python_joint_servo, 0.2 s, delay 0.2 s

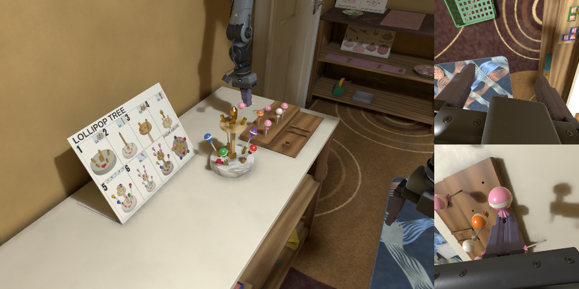R joints 31 76 -110 85 -13 6 -90, 137 -506 122, -4 21 -98, 10 -97 -22, 2. L joints 18 2 2 84 7 -102 -9, 535 285 308, 0 0 -100, 0 -100 0, 94. Torso joints 740. Base. Camera 1113 354 814, -56 -60 -57, -73 68 1
right.servo_j([0.545, 1.322, -1.914, 1.475, -0.234, 0.099, -1.563])
right.gripper.move(0.002)
left.servo_j([0.320, 0.038, 0.036, 1.463, 0.117, -1.785, -0.161])
left.gripper.move(0.094)
torso.move(0.740)
base.move(0.000, 0.000, 0.000)

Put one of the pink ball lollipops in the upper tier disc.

right.servo_j([0.497, 1.413, -1.864, 1.613, 0.053, 0.051, -1.553])
right.gripper.move(0.000)
